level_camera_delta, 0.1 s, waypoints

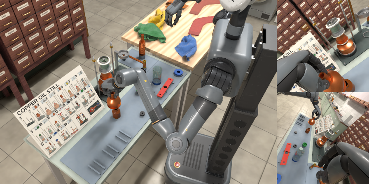R 200 837 1292, 0 100 0, -87 0 -49, 9, tips 17 34 123, 25 60 124, 6 59 125, -13 40 67. L -131 963 850, 0 100 0, 81 0 -58, 12, tips 17 -32 123, 25 -61 125, 6 -58 124, -14 -43 56. Base. Camera 1956, 0 74 67, 100 0 0

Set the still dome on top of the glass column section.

R501500500500501500499t500499500i500501500m500499499r500500499 L500425570500500501489t503482494i499510497m500507497r500500500 B500500500
